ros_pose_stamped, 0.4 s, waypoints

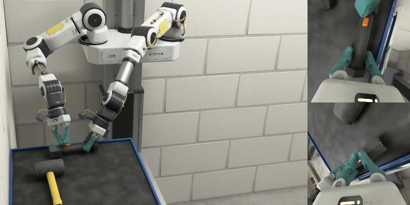R 522 -358 59, 55 14 -82, -39 -83 -40, 0. L 512 -274 25, 21 -56 -80, -98 -7 -20, 27. Camera 1961 -462 930, -86 26 -44, 26 96 5
right_pose: {position: {x: 0.5220, y: -0.3576, z: 0.0595}, orientation: {x: -0.920, y: 0.253, z: -0.261, w: 0.148}}
right_gripper: {position: 0.0000}
left_pose: {position: {x: 0.5124, y: -0.2741, z: 0.0250}, orientation: {x: 0.674, y: -0.669, z: 0.285, w: 0.132}}
left_gripper: {position: 0.0270}

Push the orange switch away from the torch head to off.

right_pose: {position: {x: 0.5202, y: -0.3526, z: 0.0503}, orientation: {x: -0.920, y: 0.254, z: -0.261, w: 0.148}}
left_pose: {position: {x: 0.5125, y: -0.2741, z: 0.0254}, orientation: {x: 0.673, y: -0.669, z: 0.286, w: 0.133}}
left_gripper: {position: 0.0000}
